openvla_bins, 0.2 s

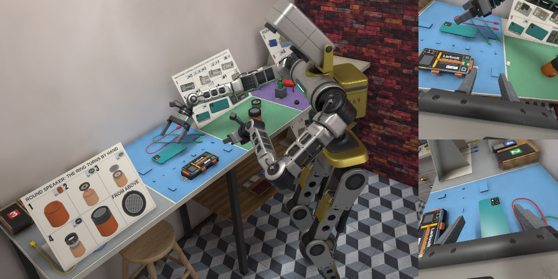R -183 -11 2019, -51 85 -13, -68 -31 66, 110. L 92 -4 1888, -45 21 87, 75 -43 49, 48. Base. Camera 1125, -13 -84 -53

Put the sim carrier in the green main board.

128 128 128 128 128 128 255 129 115 164 132 138 137 112 128 128 128
